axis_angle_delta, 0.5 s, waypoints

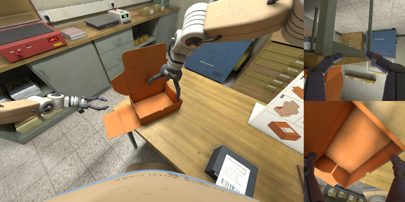R 464 -55 977, 3 20 -98, -44 -88 -19, 126, tips 0 -81 142, 0 81 143. L 500 298 822, 32 -81 -49, 90 42 -11, 46, tips 0 32 146, 0 -31 147. Base. Head 0 52. Camera 98 2 1360, 62 0 -79, 0 -100 0

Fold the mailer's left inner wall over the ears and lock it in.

right position: -0.2 0.8 -0.3; rotation: -0.64 -0.36 0.67 9.3; thumb: 0.0 0.0 0.0; index: 0.0 0.0 0.0
left position: 1.8 -0.1 0.6; rotation: 0.53 -0.63 -0.57 8.1; thumb: 0.0 0.0 0.0; index: 0.0 0.0 0.0
base: 0.0 0.0 0.0
